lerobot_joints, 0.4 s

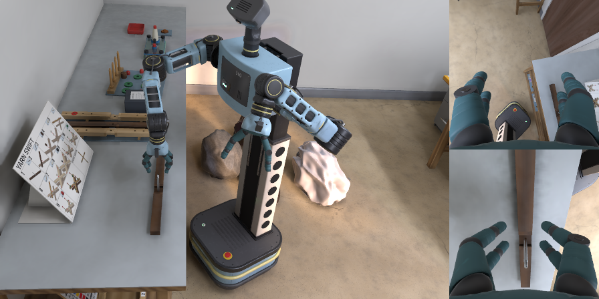R joints 80 10 -98 79 -98 79 100, 468 15 90, 0 0 -100, -87 49 0, 53, tips 19 -35 131, 19 34 131, -19 34 131, -19 -35 131. L joints 130 91 -89 114 -97 110 -23, 402 471 436, 42 24 -88, 73 -67 16, 112, tips 19 66 131, 19 -66 131, -19 -66 131, -19 66 131. Torso joints 755. Base. Camera 1017 1185 1196, -47 -63 -61, -83 55 7
{"right_j1.pos": 80.5, "right_j2.pos": 10.2, "right_j3.pos": -97.9, "right_j4.pos": 79.4, "right_j5.pos": -97.8, "right_j6.pos": 79.0, "right_j7.pos": 100.0, "right_grip.pos": 48, "right_thumb_x.pos": 18.6, "right_thumb_y.pos": -35.1, "right_thumb_z.pos": 131.2, "right_index_x.pos": 18.6, "right_index_y.pos": 34.5, "right_index_z.pos": 131.3, "right_middle_x.pos": -18.6, "right_middle_y.pos": 34.5, "right_middle_z.pos": 131.3, "right_ring_x.pos": -18.6, "right_ring_y.pos": -34.5, "right_ring_z.pos": 131.3, "left_j1.pos": 129.8, "left_j2.pos": 90.8, "left_j3.pos": -88.6, "left_j4.pos": 114.3, "left_j5.pos": -97.2, "left_j6.pos": 109.7, "left_j7.pos": -23.0, "left_grip.pos": 100, "left_thumb_x.pos": 18.6, "left_thumb_y.pos": 66.1, "left_thumb_z.pos": 131.0, "left_index_x.pos": 18.6, "left_index_y.pos": -66.1, "left_index_z.pos": 131.1, "left_middle_x.pos": -18.6, "left_middle_y.pos": -66.1, "left_middle_z.pos": 131.1, "left_ring_x.pos": -18.6, "left_ring_y.pos": 66.1, "left_ring_z.pos": 131.0, "t1.pos": 754.8, "forward.pos": 0.0, "left.pos": 0.0, "turn_left.pos": 0.0}

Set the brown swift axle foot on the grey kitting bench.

{"right_j1.pos": 78.5, "right_j2.pos": 9.2, "right_j3.pos": -99.2, "right_j4.pos": 77.8, "right_j5.pos": -99.4, "right_j6.pos": 76.8, "right_j7.pos": 99.9, "right_grip.pos": 48, "right_thumb_x.pos": 18.6, "right_thumb_y.pos": -35.6, "right_thumb_z.pos": 131.1, "right_index_x.pos": 18.6, "right_index_y.pos": 34.9, "right_index_z.pos": 131.4, "right_middle_x.pos": -18.6, "right_middle_y.pos": 34.9, "right_middle_z.pos": 131.4, "right_ring_x.pos": -18.6, "right_ring_y.pos": -34.9, "right_ring_z.pos": 131.4, "left_j1.pos": 129.8, "left_j2.pos": 90.8, "left_j3.pos": -88.6, "left_j4.pos": 114.3, "left_j5.pos": -97.2, "left_j6.pos": 109.7, "left_j7.pos": -23.0, "left_grip.pos": 100, "left_thumb_x.pos": 18.6, "left_thumb_y.pos": 66.1, "left_thumb_z.pos": 131.0, "left_index_x.pos": 18.6, "left_index_y.pos": -66.1, "left_index_z.pos": 131.1, "left_middle_x.pos": -18.6, "left_middle_y.pos": -66.1, "left_middle_z.pos": 131.1, "left_ring_x.pos": -18.6, "left_ring_y.pos": 66.1, "left_ring_z.pos": 131.0, "t1.pos": 754.9, "forward.pos": 0.0, "left.pos": 0.0, "turn_left.pos": 0.0}
